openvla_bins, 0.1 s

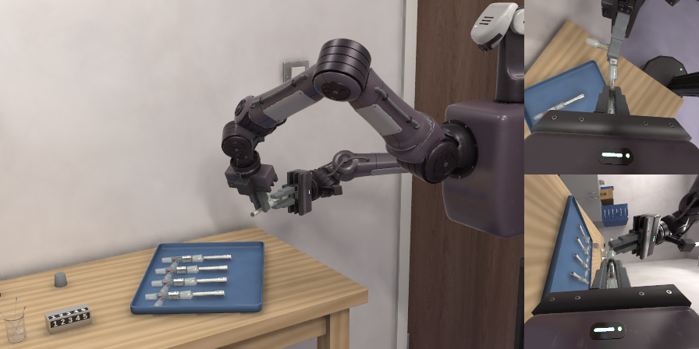R 36 67 1656, -65 21 -73, -3 -97 -25, 15. L -1 76 1590, 26 74 62, 87 10 -49, 10. Camera 633, -3 -97 -25

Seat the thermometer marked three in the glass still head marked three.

128 127 128 128 128 128 69 128 128 128 128 128 128 1
